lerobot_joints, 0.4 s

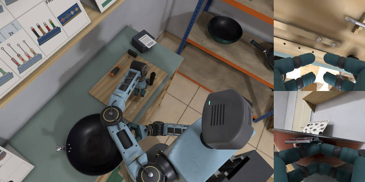R joints -12 4 -44 88 134 -41 -58, 308 169 62, 31 90 31, 92 -37 16, 0, tips 19 -7 110, 19 8 110, -19 6 110, -19 -7 112. L joints 78 1 -88 64 -90 84 11, 464 -74 63, -17 -13 -98, 62 -79 0, 12, tips 18 14 109, 19 -14 109, -19 -14 109, -19 14 109. Torso joints 725. Base. Camera 105 348 1090, 32 -34 -88, -60 -80 9
{"right_j1.pos": -11.6, "right_j2.pos": 3.7, "right_j3.pos": -43.6, "right_j4.pos": 87.6, "right_j5.pos": 134.3, "right_j6.pos": -40.9, "right_j7.pos": -58.3, "right_grip.pos": 0, "right_thumb_x.pos": 18.6, "right_thumb_y.pos": -6.6, "right_thumb_z.pos": 109.6, "right_index_x.pos": 18.6, "right_index_y.pos": 8.3, "right_index_z.pos": 109.7, "right_middle_x.pos": -18.6, "right_middle_y.pos": 6.3, "right_middle_z.pos": 110.4, "right_ring_x.pos": -18.6, "right_ring_y.pos": -6.6, "right_ring_z.pos": 112.2, "left_j1.pos": 77.8, "left_j2.pos": 0.9, "left_j3.pos": -88.4, "left_j4.pos": 64.0, "left_j5.pos": -89.8, "left_j6.pos": 83.7, "left_j7.pos": 10.5, "left_grip.pos": 11, "left_thumb_x.pos": 18.3, "left_thumb_y.pos": 13.8, "left_thumb_z.pos": 109.2, "left_index_x.pos": 18.6, "left_index_y.pos": -14.1, "left_index_z.pos": 108.6, "left_middle_x.pos": -18.6, "left_middle_y.pos": -13.7, "left_middle_z.pos": 108.7, "left_ring_x.pos": -18.6, "left_ring_y.pos": 14.3, "left_ring_z.pos": 109.2, "t1.pos": 725.4, "forward.pos": 0.0, "left.pos": 0.0, "turn_left.pos": 0.0}

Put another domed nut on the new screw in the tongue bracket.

{"right_j1.pos": -11.5, "right_j2.pos": 3.7, "right_j3.pos": -43.7, "right_j4.pos": 87.5, "right_j5.pos": 134.2, "right_j6.pos": -40.9, "right_j7.pos": -58.3, "right_grip.pos": 0, "right_thumb_x.pos": 18.6, "right_thumb_y.pos": -3.0, "right_thumb_z.pos": 107.2, "right_index_x.pos": 18.6, "right_index_y.pos": 2.2, "right_index_z.pos": 105.4, "right_middle_x.pos": -18.6, "right_middle_y.pos": 3.8, "right_middle_z.pos": 108.8, "right_ring_x.pos": -18.6, "right_ring_y.pos": -4.5, "right_ring_z.pos": 111.2, "left_j1.pos": 77.7, "left_j2.pos": 1.1, "left_j3.pos": -88.5, "left_j4.pos": 64.2, "left_j5.pos": -89.9, "left_j6.pos": 83.5, "left_j7.pos": 10.5, "left_grip.pos": 11, "left_thumb_x.pos": 18.3, "left_thumb_y.pos": 14.4, "left_thumb_z.pos": 108.6, "left_index_x.pos": 18.6, "left_index_y.pos": -14.4, "left_index_z.pos": 108.8, "left_middle_x.pos": -18.6, "left_middle_y.pos": -14.0, "left_middle_z.pos": 108.9, "left_ring_x.pos": -18.6, "left_ring_y.pos": 14.3, "left_ring_z.pos": 108.7, "t1.pos": 725.4, "forward.pos": 0.0, "left.pos": -0.1, "turn_left.pos": 0.0}
